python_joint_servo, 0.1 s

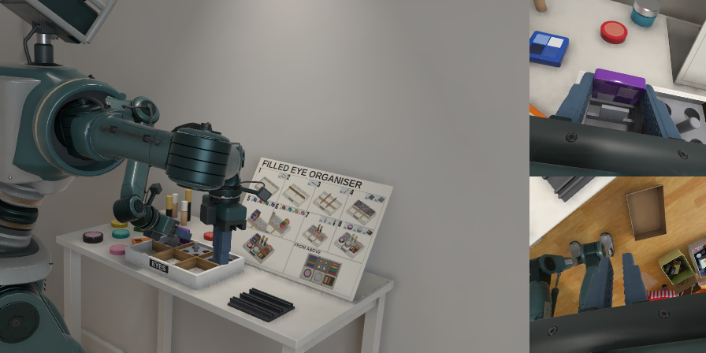R joints 102 82 -115 136 -98 80 58, 298 -302 159, 0 0 -100, -5 -100 0, 13. L joints 83 9 -141 115 -159 100 152, 420 133 56, 82 27 -50, 31 -95 0, 53. Torso joints 403. Base. Camera -296 -1292 604, 56 80 -23, 83 -56 7
right.servo_j([1.786, 1.425, -2.010, 2.379, -1.711, 1.389, 1.010])
right.gripper.move(0.013)
left.servo_j([1.455, 0.163, -2.467, 2.013, -2.781, 1.750, 2.645])
left.gripper.move(0.053)
torso.move(0.403)
base.move(0.000, 0.000, 0.000)

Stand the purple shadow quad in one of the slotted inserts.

left.servo_j([1.454, 0.167, -2.472, 2.014, -2.791, 1.735, 2.645])
left.gripper.move(0.049)
